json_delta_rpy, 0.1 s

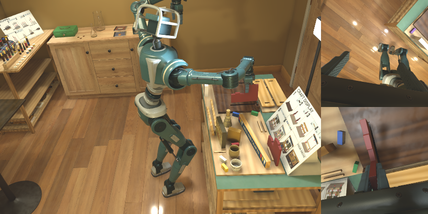R 488 -317 968, 5 -3 -100, 47 88 0, 12. L 333 334 1274, 0 0 -100, 0 -100 0, 110. Base. Camera -564 -1525 2014, 28 75 -59, 91 -41 -9

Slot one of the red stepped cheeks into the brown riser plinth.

{"right": {"position": {"x": 0.5, "y": 0.6, "z": -4.7}, "rotation": {"roll": -0.1, "pitch": -0.2, "yaw": 0.4}, "grip": 0.07}}
